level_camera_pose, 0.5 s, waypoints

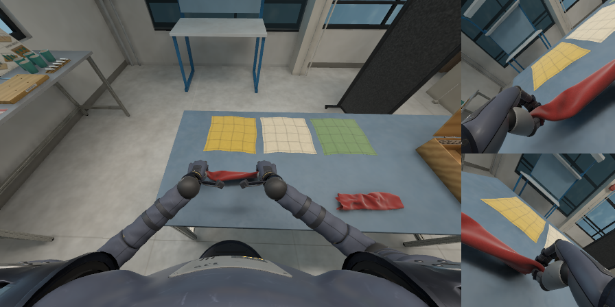R 134 643 339, 0 98 19, 2 -19 98, 0, tips 16 43 122, 21 58 125, 4 57 125, -12 53 122, -27 55 109. L -121 644 342, 0 98 19, -2 19 -98, 0, tips 16 -43 123, 22 -57 125, 4 -57 124, -12 -52 122, -27 -54 109. Base. Head 0 54. Camera 715, 0 81 58, 100 0 0
R533661335500598519502481598000t500500500i500500500m500500500r500500500l500500500 L470661335500598519498519402000t500500500i500500500m500500500r500500500l500500500 B500500500 E500500

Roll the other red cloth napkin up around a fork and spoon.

R533656329500597524502476597000t501511496i500492498m500497499r500502500 L470656330500597524498524403000t501488495i499509497m500503498r500499500
